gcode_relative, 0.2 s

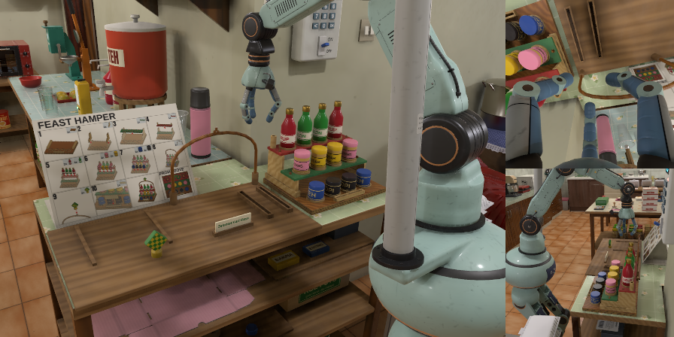R 509 102 270, 0 0 -100, 71 71 0, 52, tips 0 -34 146, 29 17 146, -29 17 146. Base. Camera -483 810 634, 75 -53 -40, -56 -82 3

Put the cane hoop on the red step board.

G91 G1 X20.1 Y38.8 Z11.3 A-0.5 B-0.4 C6.5 S52.0
